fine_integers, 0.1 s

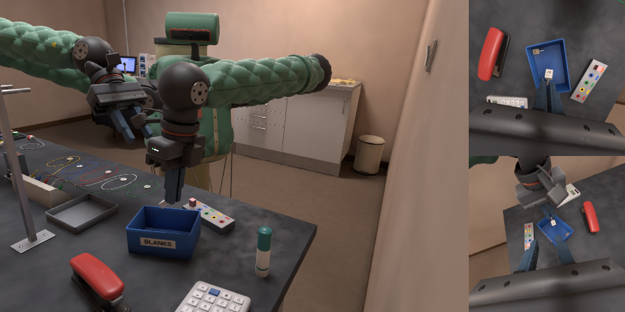R 668 -360 214, 64 29 -71, 41 -91 0, 34. L 791 -325 120, -3 -12 -99, -51 85 -9, 5. Camera 1289 -460 398, -82 44 -35, 46 89 4
66786,-36033,21359,-27070,-5808,-11095,3401,79090,-32451,11980,8148,-29650,1674,471

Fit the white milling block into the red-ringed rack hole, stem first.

69376,-34325,20764,-27029,-5798,-11159,3401,79178,-31321,13049,7440,-28096,2174,9
